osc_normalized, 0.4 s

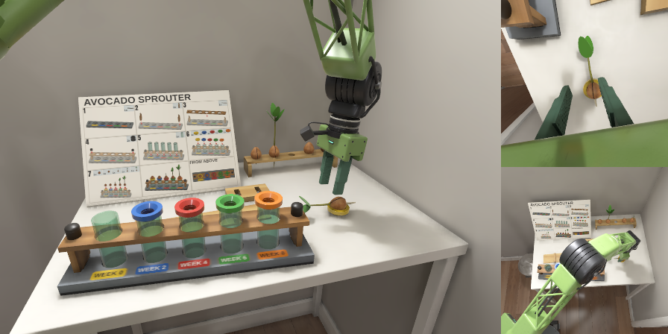R 924 -68 83, -9 7 -99, 64 77 0, 46. Base. Camera 310 -217 402, 79 47 -40, 51 -86 -1

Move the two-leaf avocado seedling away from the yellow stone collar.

[0.198, -0.080, -0.087, 0.006, 0.017, -0.065, 0.11, 0.000, 0.000, 0.000]
